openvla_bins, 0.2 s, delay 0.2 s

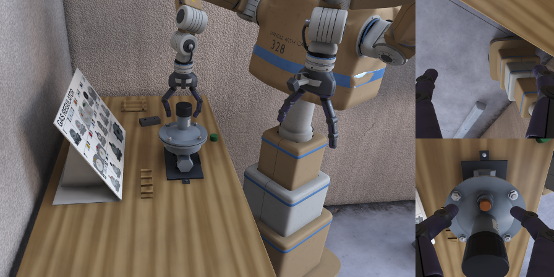R -85 -85 1236, -5 87 49, 99 -1 12, 71, tips 0 -44 146, 0 43 147. L 227 -22 858, -5 87 50, -63 -41 66, 126, tips 0 75 146, 0 -74 147. Base. Camera 714, 5 -87 -49

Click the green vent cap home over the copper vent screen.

129 118 124 128 128 128 100 128 135 120 128 122 120 128 128 128 128 128 128 255 128 128 128 128 128 128 128 128 128
